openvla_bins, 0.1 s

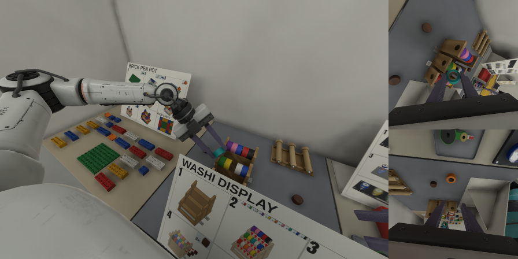R 397 225 294, -63 35 70, -52 47 -71, 50. L 84 75 467, 63 69 36, 77 -60 -19, 41. Base. Camera 515, 0 -77 -63

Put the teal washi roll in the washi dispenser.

128 128 128 128 128 128 100 136 130 128 105 110 121 75 128 128 128
